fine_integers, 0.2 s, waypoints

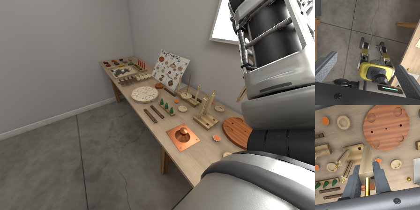R 230 -671 1170, 0 0 -100, -100 0 0, 22. L 307 152 1406, 0 0 -100, 0 -100 0, 110. Base. Head -35 40. Camera 111 -49 1370, 63 -44 -64, -57 -82 0
22987,-67120,117010,22170,-22255,-35,2170,30684,15220,140641,-31407,-7,36,11000,0,0,0,-6089,6966

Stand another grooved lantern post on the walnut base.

22907,-67107,117059,22178,-22260,-14,1143,30566,15233,140671,-31408,-6,19,11000,-1648,0,-2,-6082,6962
